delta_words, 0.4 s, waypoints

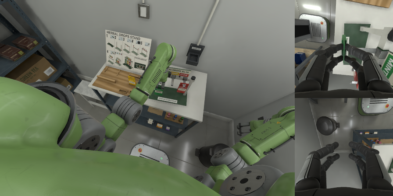R 558 645 130, 0 100 0, -94 0 33, 25, tips 18 -20 147, 18 20 147, -18 21 147, -18 -20 146. L 82 584 418, -1 100 0, 22 1 97, 0, tips 18 7 146, 18 -7 146, -18 -7 146, -18 7 147. Base. Head 19 61. Camera 794, 0 87 49, 100 0 0

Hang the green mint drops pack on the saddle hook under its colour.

R away 1 open 1t500501499i500500500m500500500r500500500 L right 5 down 5 away 16 tipaway 0t500491496i500512494m500514494r500486493 B500500500
